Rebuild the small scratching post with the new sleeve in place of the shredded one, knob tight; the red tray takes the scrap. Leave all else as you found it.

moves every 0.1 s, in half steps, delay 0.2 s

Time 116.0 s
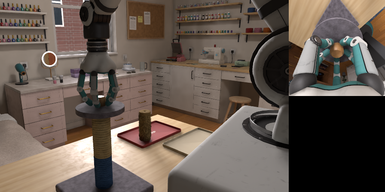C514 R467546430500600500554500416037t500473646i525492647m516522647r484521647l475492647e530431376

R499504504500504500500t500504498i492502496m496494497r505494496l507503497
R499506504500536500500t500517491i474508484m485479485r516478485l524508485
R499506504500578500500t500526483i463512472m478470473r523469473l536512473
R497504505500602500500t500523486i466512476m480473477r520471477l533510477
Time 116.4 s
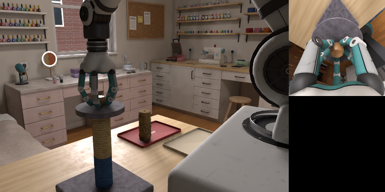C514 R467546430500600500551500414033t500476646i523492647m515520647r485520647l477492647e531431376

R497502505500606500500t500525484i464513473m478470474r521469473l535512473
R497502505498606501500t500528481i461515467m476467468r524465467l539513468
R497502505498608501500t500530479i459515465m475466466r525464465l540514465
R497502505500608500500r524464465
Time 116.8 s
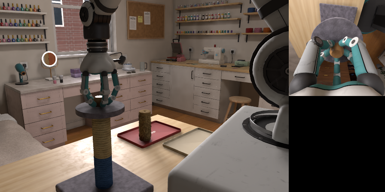C514 R467546430500600500481500402030t500477645i522492646m514519646r487519646l478492646e531431376

R497502505499606498500t500529480
R497502505500606500500i460515465m475465466l540513466
R497502505500608500500
R497502505500608500500
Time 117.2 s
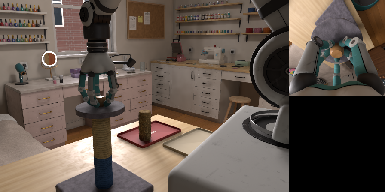C514 R468546430500600500417500445030t500478645i522492646m514519646r487519646l478493646e530431376

R497502505498606501500
R497502505498606501500
R498502507500608500500
R498502507500608500500i460516465l539514466
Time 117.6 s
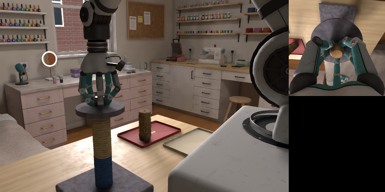C514 R468546429500600500401500511030t500478645i522492646m513519646r487519646l478492646e530431376

R498502507500608500500
R498502507500606500500
R498502507500606500500
R498502507500608500500
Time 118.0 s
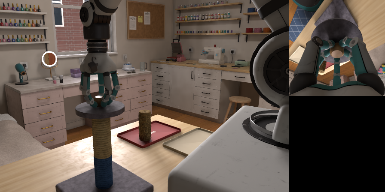C514 R467546429500600500438500579030t500478645i522492646m514519646r487519646l478492646e530431376

R498502507498608501500
R498504507500606500500
R498504507500606500500
R500504506500608500500i460517465m476465466r523464465l539515466
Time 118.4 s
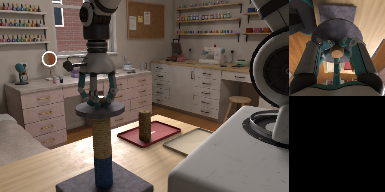C514 R467546429500600500522500598030t500478645i522492646m513519646r486519646l478492646e530431376

R500504506500608500500
R500504506500606500500
R500504506500606500500
R500504506500608500500
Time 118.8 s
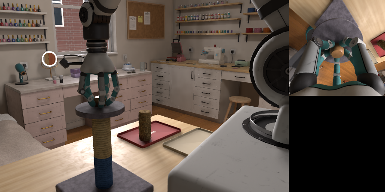C514 R467546429500600500579500561030t500478645i522493646m513519646r486519646l478492646e530431376

R500504506500608500500
R499504504500608500500
R499504504500588500500
R499504504500546500500
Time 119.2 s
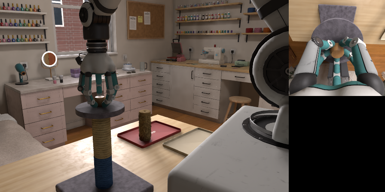C514 R467547430500600500599500486030t500478645i522493646m513519646r486519646l478492646e530431377

Rt500527482i462517468m478466468r523465468l538515468
Rt500522487i468515476m482470476r519470476l532514476
Rt500520488i471515479m483472479r517471478l529513479
Rt500512494i482509490m490483490r510483490l518508490
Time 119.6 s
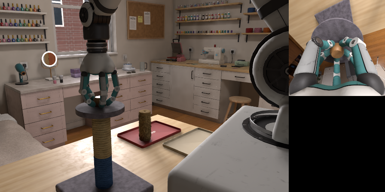C514 R467547430500600500586500449030t500478645i522493646m513519646r486519646l478492646e530431376

R499502504t500501499i498501499m499498499r501498499l502501499
R499502504500498500500t500500499i500499500m500501500r501500500l501500500
Rt500500499r501500500l500500499
R499504504500498500500t500500499i500500499m500500499r500500499l500500499
Ri500500499r500500499
R497504505500498500500t500497500i503499499m503503499r498503499l497500499
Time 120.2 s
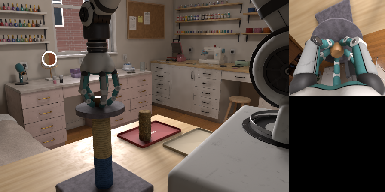C514 R467546430500600500586500450034t500475645i524492647m514521647r485521647l476491647e530431376

R497502505t500494501i506498500m505505500r497505500l495499500
R497502505500478500500t500493501l494499500
R499502504500438500500t500497501l496499501
R499504502500406500500m501501501l499500501
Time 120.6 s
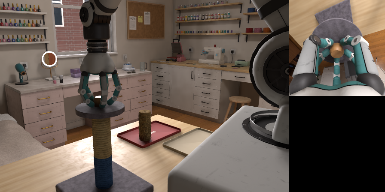C514 R467546430500600501587500451040t500472645i526491646m516523645r483523646l473491646e530431376

R497504503499396498500
R497504505499394498500
R497502505500394500500m500499500
R499502504500394500500
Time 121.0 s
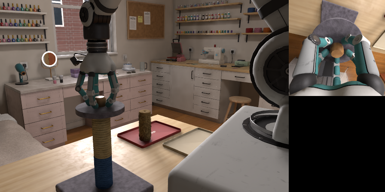C514 R467546430500600501599500517047t500469646i530490646m519526647r481526646l470490647e530431376

R499502504500394500500
R499504504499394498500
R497504505499394498500
R497504505500394500500
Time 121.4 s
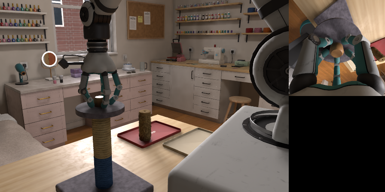C514 R467546430500600501557500582047t500469646i530490646m519526647r481526646l470490647e531431376

R499504504498394501500
R499504504500394500500
R497502505500392500500
R497502503499392498500
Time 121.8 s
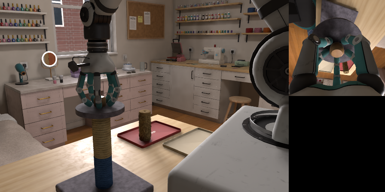C514 R468546430500600500482500598047t500469646i530490646m519526647r481526646l470490647e531431376

R497504505499394498500
R497504505500394500500
R499504504500394500500
R499504502500394500500
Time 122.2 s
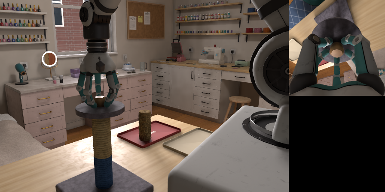C514 R467546430500600500418500557047t500469646i530490646m519526647r481526646l470490647e530431377

R499504502500394500500
R497502505500394500500
R497502505500394500500
R499504504500394500500
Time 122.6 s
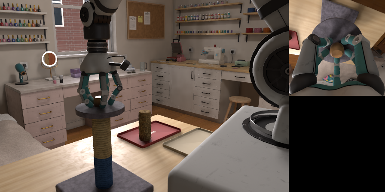C514 R467546430500600500402500481047t500469646i530490646m519526647r481526646l470490647e530431376

R499504504502394499500
R499502504502394499500
R497502503499394498500
R497504503499394498500
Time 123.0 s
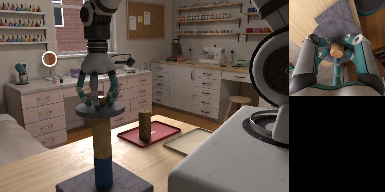C514 R468546430500600500436500423047t500469646i530490646m519526647r481526646l470490647e531431376

R497504505500392500500t500502500i499500500m498498500r501499500l502501500
R499504504500392500500t500504500i496501500m497496500r503497500l505502500
R499502504500402500500t500504500m497496500l505502500
R499504504500438500500t500504500i496502500m497496500r502496500l505502500
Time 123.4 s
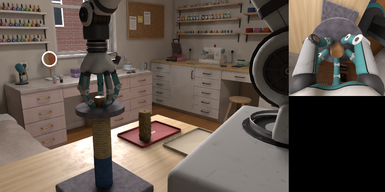C514 R467546430500600500510500400046t500469646i530490646m519525647r481526646l471490647e530431376

Rt500504500i496502500m497496500r502496500l506502500
R499504504500496500500t500504500i496502500m497496500r502496500l503501500
Rt500504500i496501500m500500499r503496500l501500499
Rt500499500i495501500m500500499r500501500
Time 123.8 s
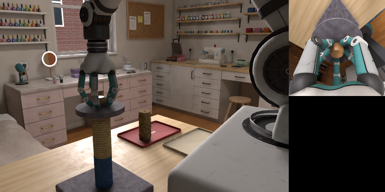C514 R467546430500600500554500416035t500475646i525492646m515521647r484521647l476492648e530431376

R497504505500508500500t500512494i484505492m488484491r510486492l520507490
R497504505500544500500t500524485i469510478m479471477r520473477l536512476
R497502505498584501500t500526484i467511475m478469475r522470475l538513473
R497502505498604501500t500524485i469512477m478471476r520471477l535512475
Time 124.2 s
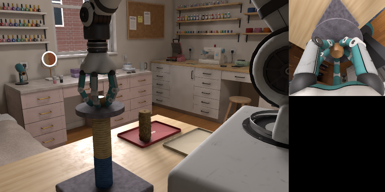C514 R467546430500600501549501413032t500477646i522492646m514520646r486520646l477492647e531431376

R499502504500608500500t500527482i464514471m475467470r521467471l539513469
R499502502500606500500t500530479i461515466m473464464r523464466l542514464
R497502503498606501500
R497502505498608501500m474465465
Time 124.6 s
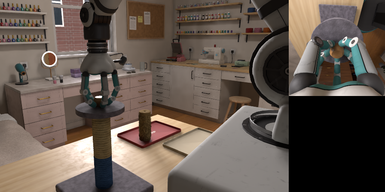C514 R468547430500600500477500403030t500478645i521492646m514519646r487520646l478493646e530431376

R497502505500608500500i462515466
R497502505500606500500
R495502506498606501500
R495502506498608501500
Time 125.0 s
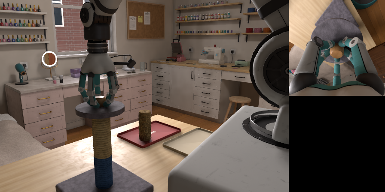C514 R468547430500600500414500448030t500478645i521492646m514519646r487520646l478493646e530431376

R495502506500608500500
R495502506500608500500i462516466r522463466l542514465
R496502507500606500500
R496502507498606501500
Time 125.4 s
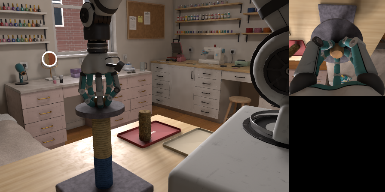C514 R468547429500600500401500515030t500478645i521492646m514519646r487520646l478493646e530431376

R498502507498608501500
R498502507500608500500
R498502507500606500500
R498502507500606500500
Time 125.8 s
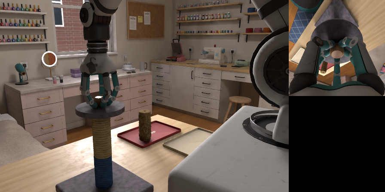C514 R467547429500600500450500586030t500478645i521493646m514519646r486520646l478492646e530431377

R498502507500608500500
R499502509500608500500i462517466l541516465
R500502508501608502500
R500502506501606502500
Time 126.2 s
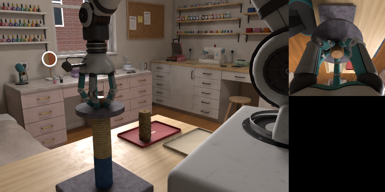C514 R467547429500600500526500597030t500478645i521493646m514519646r486520646l478492646e530432377

R500502506500606500500
R500502506500608500500
R500502506500608500500
R500504506500608500500
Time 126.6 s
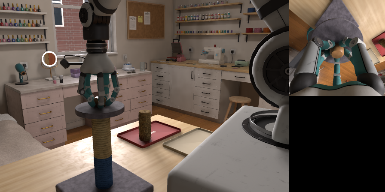C514 R467547429500600500581500558030t500478645i521493646m514519646r486520646l478493646e530431377

R500504506500608500500
R502504506500606500500m474465466r522463466l542515466
R501504504500580500500
R499504504500538500500
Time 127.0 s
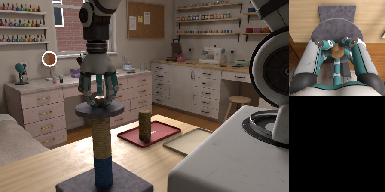C514 R467547430500600500596500473030t500478645i521493646m514519646r486520646l478493646e530432377

Ri462518465r521462465
hold
Rt500528481i463516466m475466468r522464467l540514468
Rt500514493i480510488m486481488r511480488l522508488
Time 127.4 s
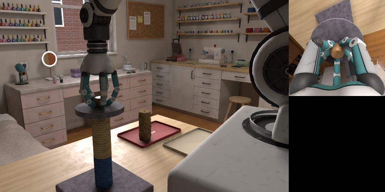C514 R467547430500600500586500449030t500478645i521493646m514519646r486520646l478493646e530432377

R499502504t500499500i499500500m500499500r501500500l501500500
Ri501500500m501500500r500501500l500501500
R499502504502498499500l500501500
Rt500500499m500500499r500500499l500501499
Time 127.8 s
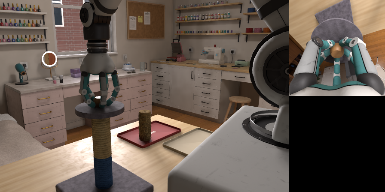C514 R467547430500600500586500449033t500476646i522492646m515520647r485521647l477492647e530432377

R499504504500498500500t500499499i500500499m500500499r500500499l499500499
Rt500495499i505499499m503504499r497503499l495499499
R499504504500498500500t500494501i507498500m503505500r496504500l494499500
R499502504500470500500m503504501l494499500
